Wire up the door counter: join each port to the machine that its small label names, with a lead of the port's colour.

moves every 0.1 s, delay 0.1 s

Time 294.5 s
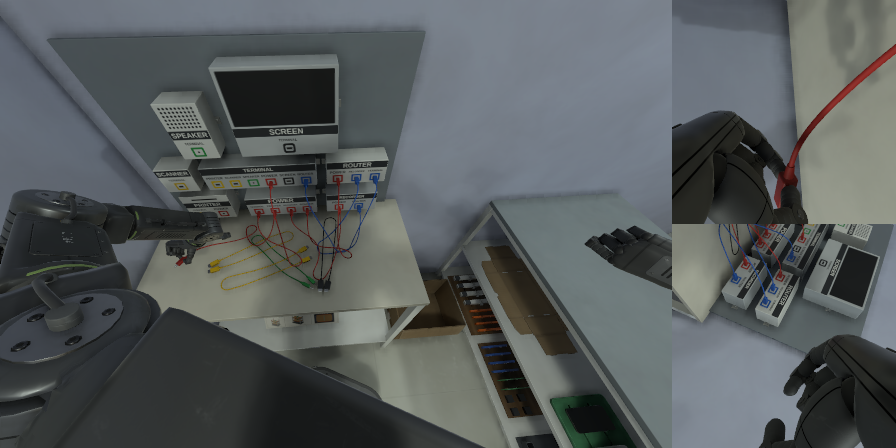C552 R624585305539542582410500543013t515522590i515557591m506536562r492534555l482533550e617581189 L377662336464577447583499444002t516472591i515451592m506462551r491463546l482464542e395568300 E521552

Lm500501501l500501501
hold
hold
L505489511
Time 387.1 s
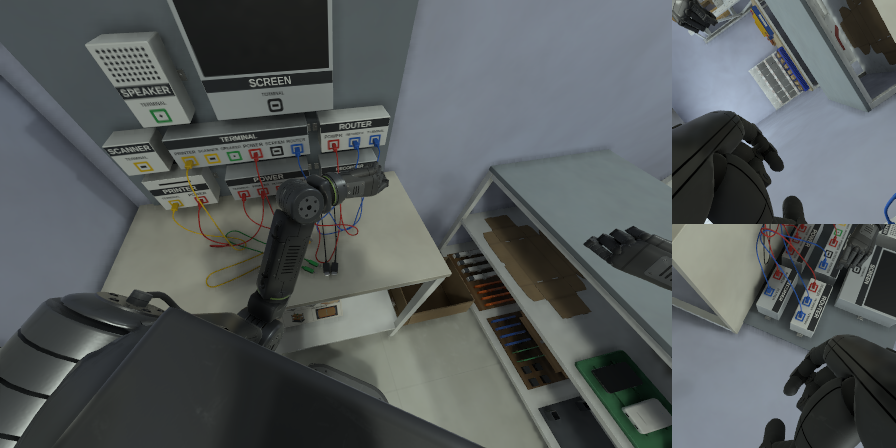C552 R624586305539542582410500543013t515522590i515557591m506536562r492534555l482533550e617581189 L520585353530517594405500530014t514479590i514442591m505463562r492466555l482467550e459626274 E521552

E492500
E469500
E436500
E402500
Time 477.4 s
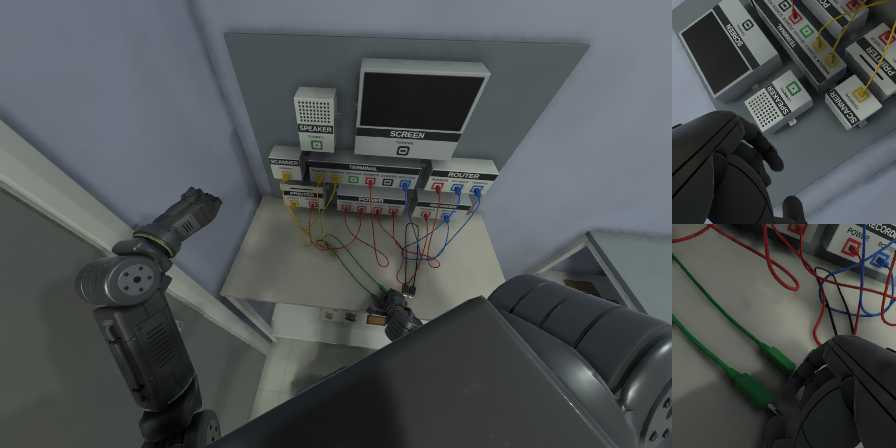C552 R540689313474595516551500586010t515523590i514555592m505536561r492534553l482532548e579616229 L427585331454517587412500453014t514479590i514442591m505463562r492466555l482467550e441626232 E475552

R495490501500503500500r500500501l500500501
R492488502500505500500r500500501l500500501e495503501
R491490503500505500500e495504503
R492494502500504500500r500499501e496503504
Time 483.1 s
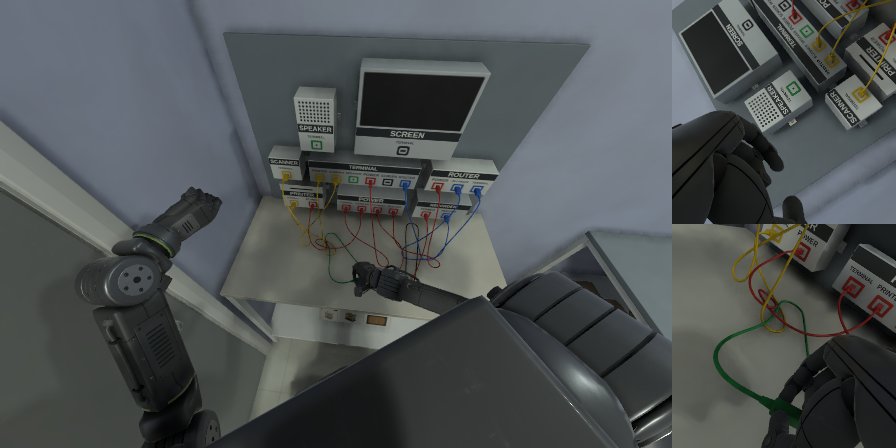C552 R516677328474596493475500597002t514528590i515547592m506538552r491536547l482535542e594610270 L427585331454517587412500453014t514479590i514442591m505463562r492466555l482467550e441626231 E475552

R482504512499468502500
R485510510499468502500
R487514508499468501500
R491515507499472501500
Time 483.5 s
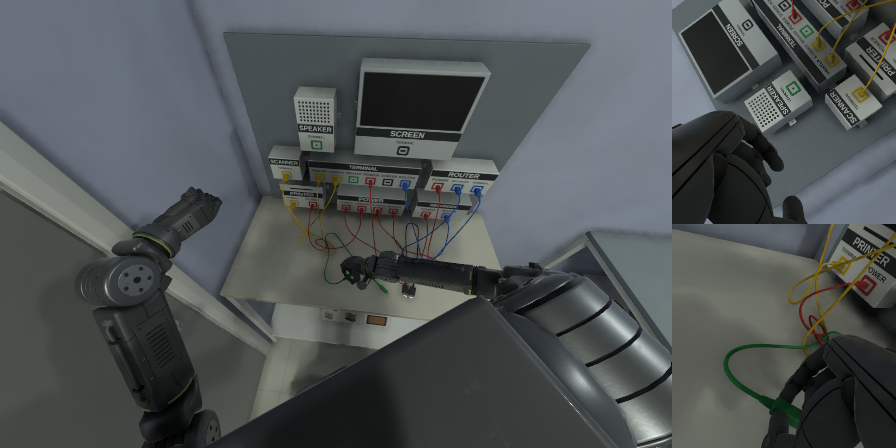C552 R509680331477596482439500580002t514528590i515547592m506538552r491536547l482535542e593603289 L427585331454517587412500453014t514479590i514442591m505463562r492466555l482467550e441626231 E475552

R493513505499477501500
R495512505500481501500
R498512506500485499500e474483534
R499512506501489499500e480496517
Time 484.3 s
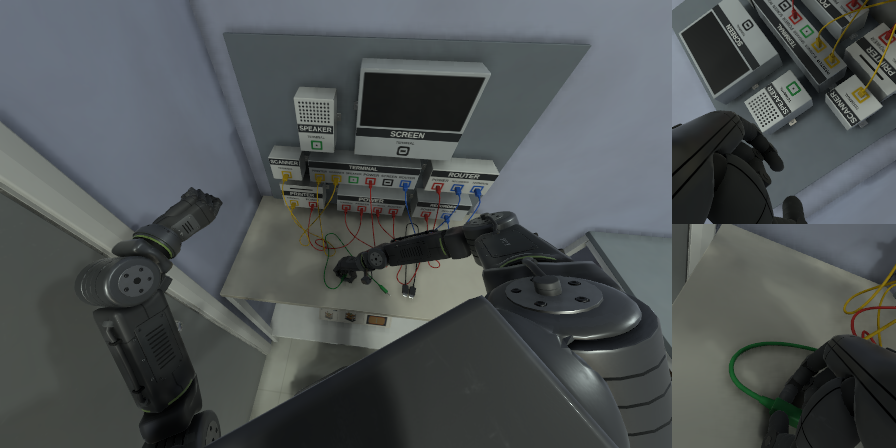C552 R507689334486596477415500552002t514528590i515547592m506538552r491536547l482535542e580594312 L427585330454517587412500453014t514479590i514442591m505463562r492466555l482467550e441626231 E475552

R499500498509500494500
R501500500510501494500
R501500500511501494500
R500500499516501490500
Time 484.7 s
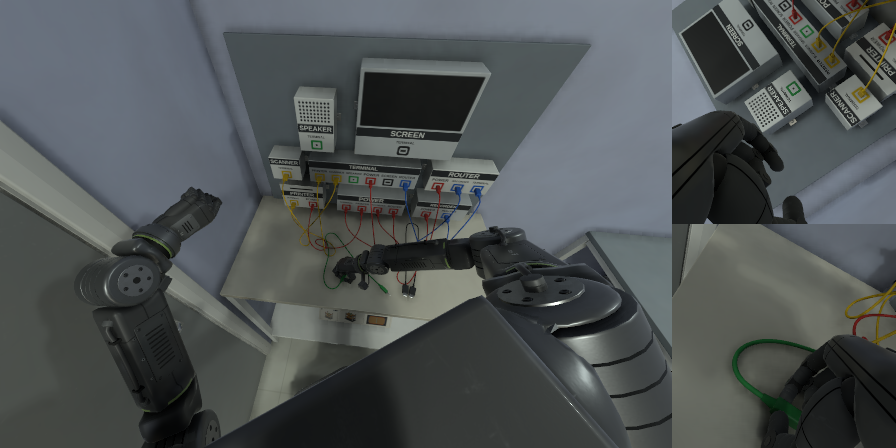C552 R506689334492599487414500552002t515528590i515547591m506538552r491536547l482535542e583598307 L427585331454517587412500453014t514479590i514442591m505463562r492466555l482467550e441626231 E475552

R500500499522501486500
R500500499527501484500
R500500499528501483500
R500500499528501483500
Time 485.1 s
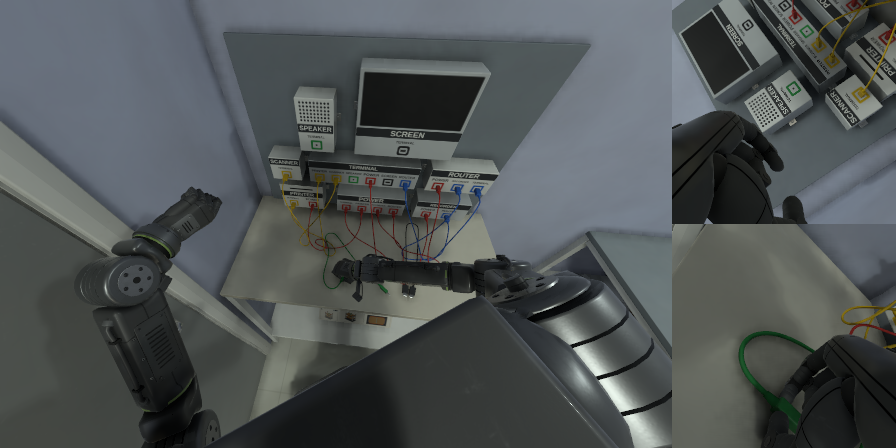C552 R507689334507599512415500552002t515528590i515547591m506538552r491536547l482535542e584607295 L427585331454517587412500453014t514479590i514442591m505463562r492466555l482467550e441626231 E475552

R500500498528501483500
R500501498528500483500t501507497i501494497
R500501498528500483500e481519475
R500501498526500484500
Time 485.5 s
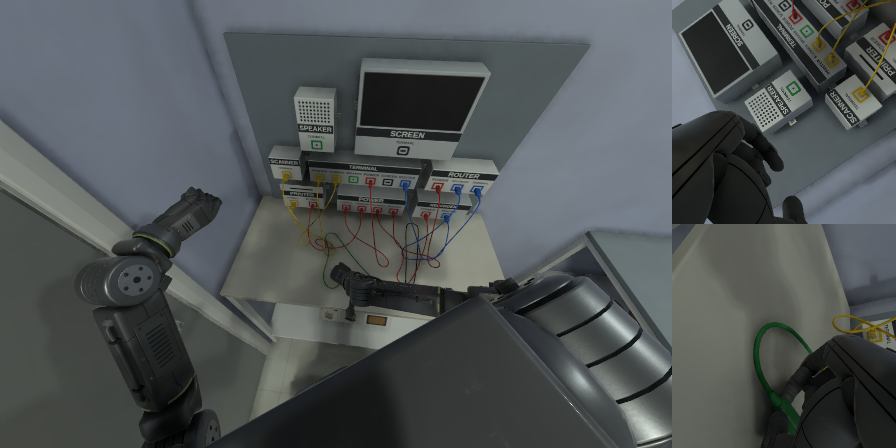C552 R507689335526586543415500552002t514528590i515547591m506538552r491536547l482535542e580616284 L427585331454517587412500453014t514479590i514442591m505463562r492466555l482467550e441626231 E475552

R500501498522501486500
R500501498514500491500
R500501498507500495500
hold
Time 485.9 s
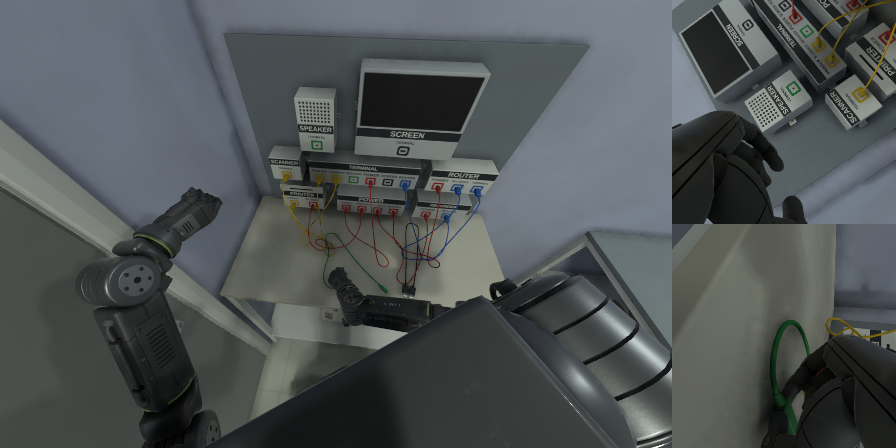C552 R508688336537569562415500552002t514528590i515547591m506538552r491536547l482535542e574620278 L427585331454517587412500453014t514479590i514442591m505463562r492466555l482467550e441626231 E475552

hold
hold
R501487499t502510496i502491496m500500501l500500501
R501473501t503518490i504484490m500500502r500499501
R502458506499497501500t504525482i505478482
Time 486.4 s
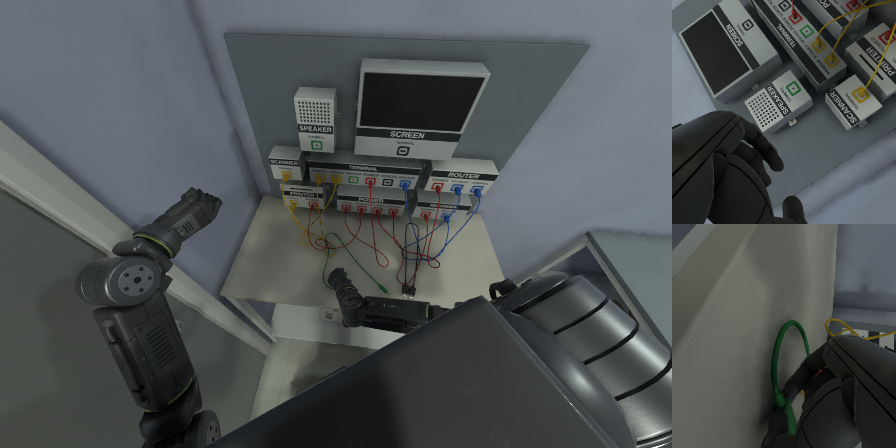C552 R507688335538568562415500552002t515528590i516547591m506538552r491536547l482535542e574621278 L427585331454517587412500453014t514479590i514442591m505463562r492466555l482467550e441626231 E475552

R503452512498494501500t504526481i505477480m499500500
R504446519497492502500t504527480i506476479m500500499r500501500e528474528
R505444523496491502500r500501499
R505444528496489502500
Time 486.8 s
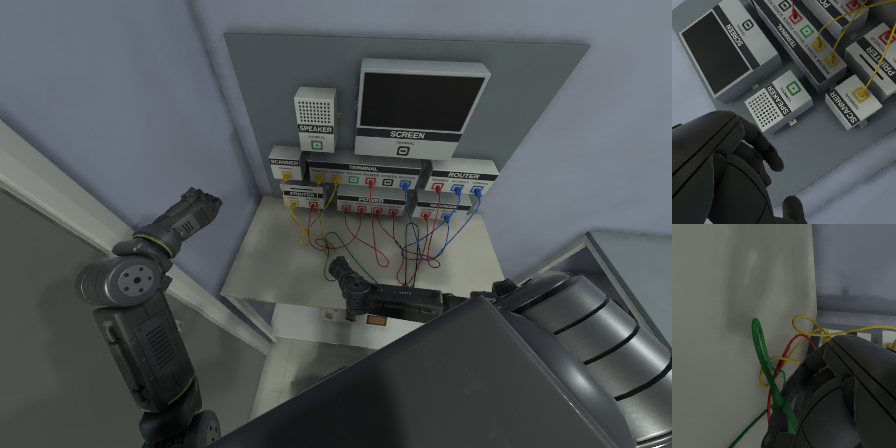C552 R508672339534570563412500548001t515529591i516548592m505538553r492536548l481535543e582615283 L427585331454517587412500453014t514479590i514442591m505463562r492466555l482467550e441626231 E475552

R506446533496488502500
R507451539497488501500
R507455544497488501500
R508461548498488501500
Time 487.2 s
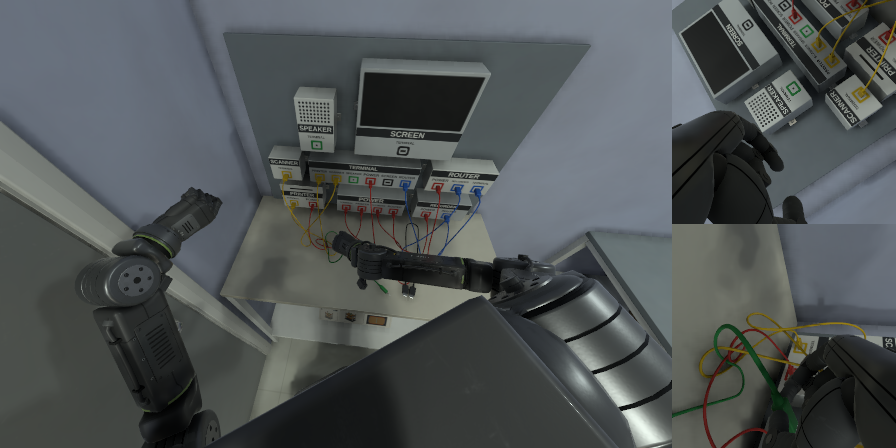C552 R510653350524574563406500535001t514529591i515548592m506538553r492536547l481535543e591602295 L427585331454517587412500453014t514479590i514442591m505463562r492466555l482467550e441626231 E475552

R509465551498488501500
R509469553498488501500
R509471554497488501500
R508479556495489501500
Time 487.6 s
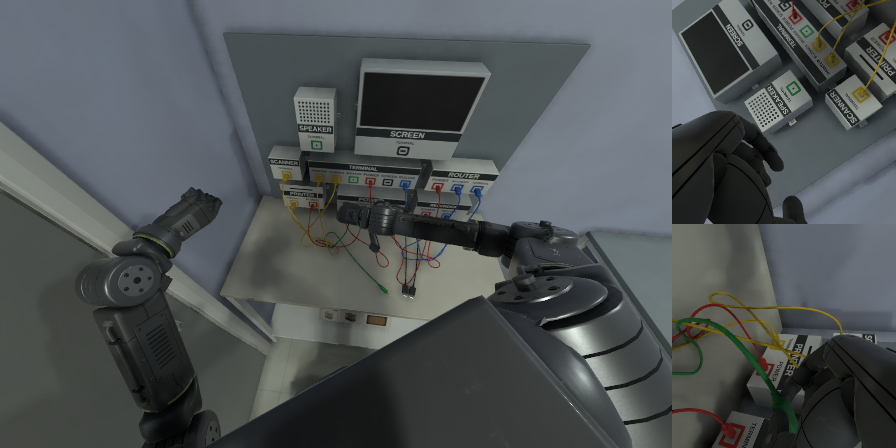C552 R512641368514576564402500521001t514529591i515548592m506538553r492536547l481535543e594588305 L427585331454517587412500453014t514479590i514442591m505463562r492466555l482467550e441626231 E475552

R507488556493490501500
R505496549493492501500
R502500539494494502500
R501500522
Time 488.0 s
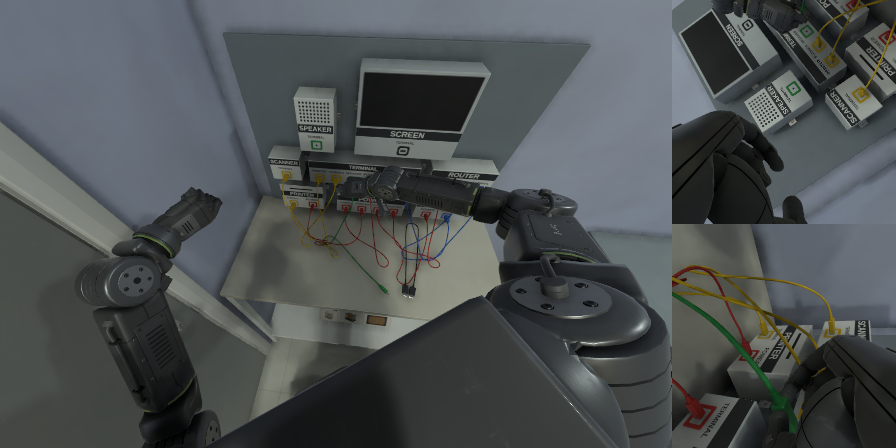C552 R515636388506580559400501508001t514529591i515548592m506538553r492536547l481535543e589579315 L427585330454517587412500453014t514479590i514442591m505463562r492466555l482467550e441626231 E475552

hold
R500499500
R499499498
hold
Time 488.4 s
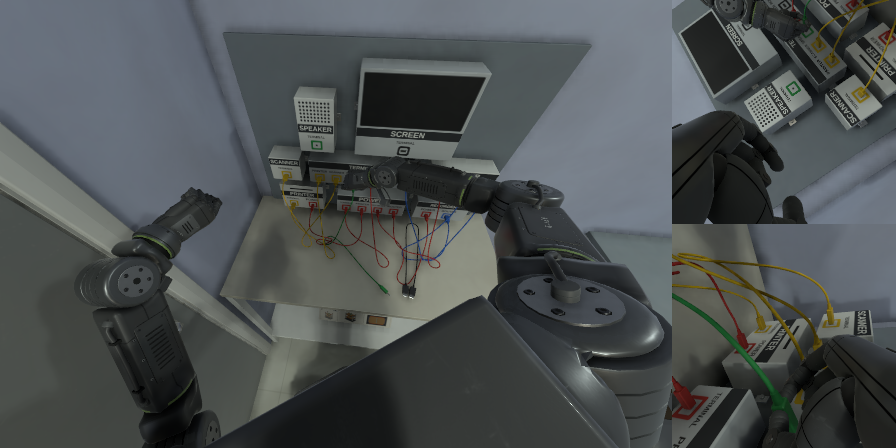C552 R515637394503582557400500505001t514529591i515548592m506538553r492536547l481535543e586578317 L427585330454517587412500453014t514479590i514442591m505463562r492466555l482467550e441626230 E475552

hold
R500499500497500500500
R502498502495500500500
R503498502495500500500
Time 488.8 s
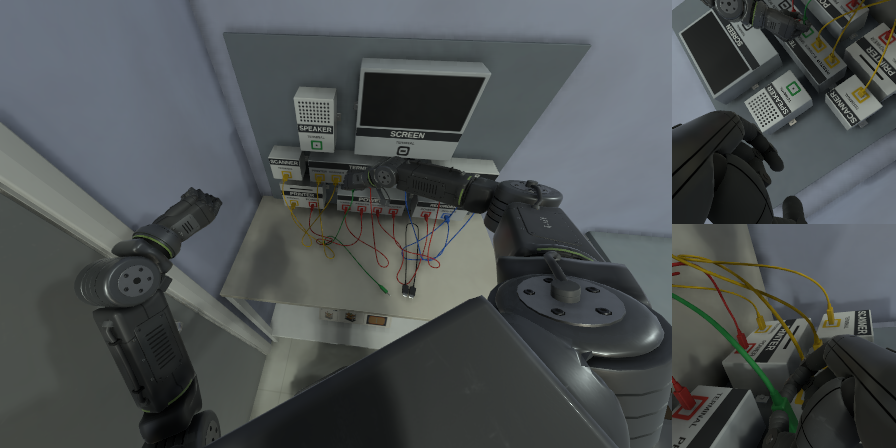C552 R515637394503583556400500505001t514529591i515548592m506538553r492536547l481535543e585578318 L427585330454517587412500453014t514479590i514442591m505463562r492466555l482467550e441626231 E475552

R502497502496500501500
R501498502
R500498503
R500499502
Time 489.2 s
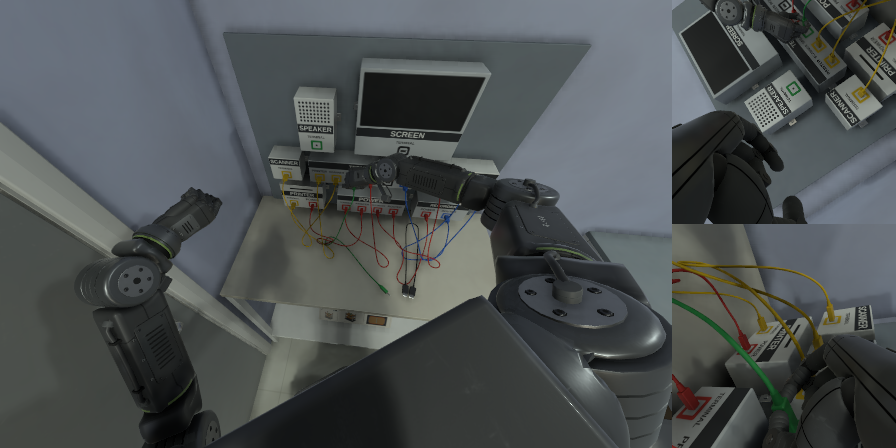C552 R516637395502586552400499505001t514529591i515548592m506538553r492536547l481535543e584578318 L427585330454517587412500453014t514479590i514442591m505463562r492466555l482467550e441626231 E475552

R499499502
R498499500
R497499501
R496499501
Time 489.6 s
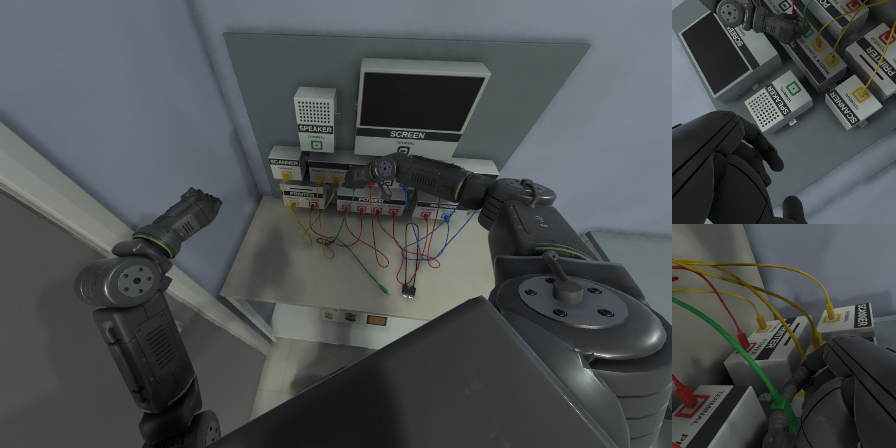C552 R516637396502586552400499505001t514529591i516548592m506538553r492536547l481535543e583578319 L427585330454517587412500453014t514479590i514442591m505463562r492466555l482467550e441626231 E475552

R495499501
R495499501
R495500500
R498499499
